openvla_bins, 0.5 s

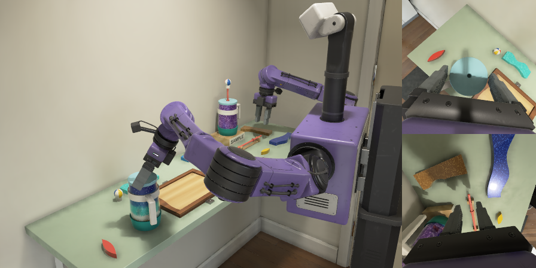R 279 -62 1723, -10 94 33, 76 28 -58, 34. L -167 121 1090, -50 78 38, 14 -36 92, 94. Base. Camera 659, -3 -93 -36

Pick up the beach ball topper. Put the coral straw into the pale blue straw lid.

128 128 128 128 128 128 92 107 67 145 112 124 130 255 128 128 128
